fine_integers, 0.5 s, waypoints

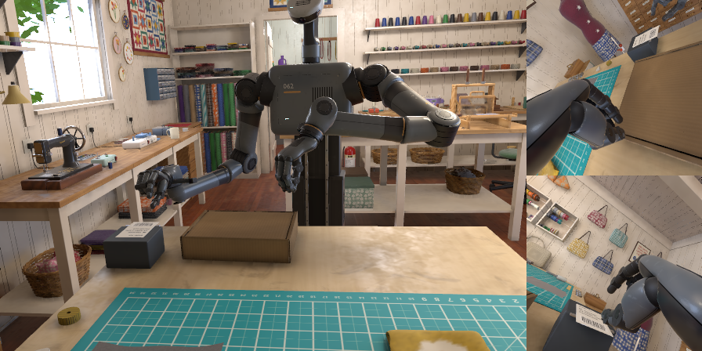R 534 -401 133, 83 16 -54, 55 -4 83, 15, tips 17 25 123, 25 68 125, 6 44 75, -13 40 67. L 496 3 175, 10 0 -99, -75 65 -8, 5, tips 17 -35 124, 24 -57 125, 6 -56 125, -14 -57 121. Base. Camera 1529 218 470, -93 -26 -24, -26 97 -4
53376,-40136,13321,16227,17033,10543,1463,1681,2479,12329,2541,6794,12520,560,4388,7494,-1309,4014,6685,49576,282,17455,-12683,27704,-657,547,1730,-3465,12413,2439,-5708,12500,560,-5618,12490,-1350,-5736,12078,0,0,0

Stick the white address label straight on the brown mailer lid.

53775,-41141,8374,14212,16393,10798,1417,1693,2484,12373,2526,6809,12523,560,4388,7457,-1300,3998,6628,49562,218,17452,-12840,27616,-685,372,1639,-3684,12365,2462,-5610,12453,560,-5699,12491,-1395,-5729,12077,-20,-5,13
